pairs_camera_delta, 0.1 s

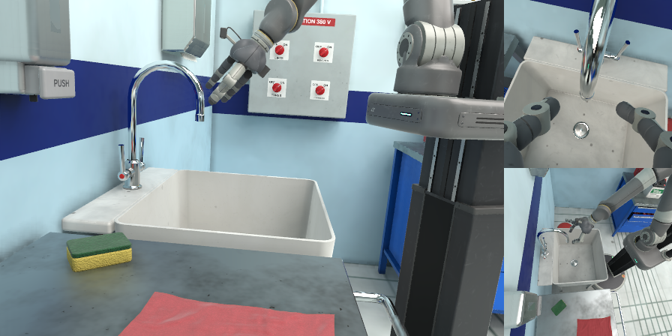R -99 -195 1045, -66 74 10, -10 -22 97, 70, tips 0 -48 176, 30 122 159, 0 46 178, -30 122 159. Camera 620, 6 -98 -21

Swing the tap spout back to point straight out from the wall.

position x=+16 y=-2 z=+15 rotation rx=-0.2 ry=-0.2 rz=-0.1 grip=+1 thumb thumb_x=+0 thumb_y=-1 thumb_z=+0 index index_x=+0 index_y=+3 index_z=-3 middle middle_x=+0 middle_y=+1 middle_z=+0 ring ring_x=+0 ring_y=+3 ring_z=-3
